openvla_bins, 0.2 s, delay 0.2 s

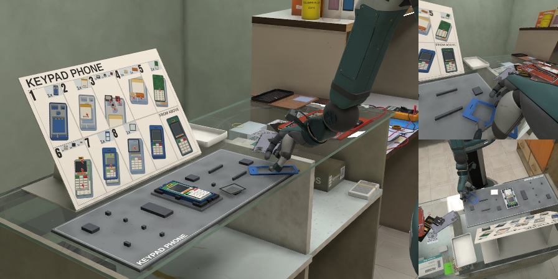R 142 59 1359, -58 77 26, -5 -35 94, 37, tips 15 11 113, 16 83 114, 6 43 71. Camera 534, -1 -94 -33

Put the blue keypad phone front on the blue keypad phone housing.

133 127 128 151 107 90 100 128 128 128 128 128 128 128 128 128
